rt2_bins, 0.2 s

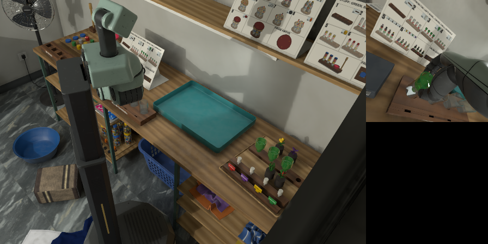R 133 729 144, 10 2 -100, 96 25 10, 51, tips 20 20 149, 31 90 150, 8 90 150, -13 51 67. Base. Camera -116 -1086 1400, 28 68 -68, 93 -36 3

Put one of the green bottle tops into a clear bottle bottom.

0 128 128 128 128 128 128 145 129 119 129 129 133 129 128 133 129 128 128 128 128 128 128
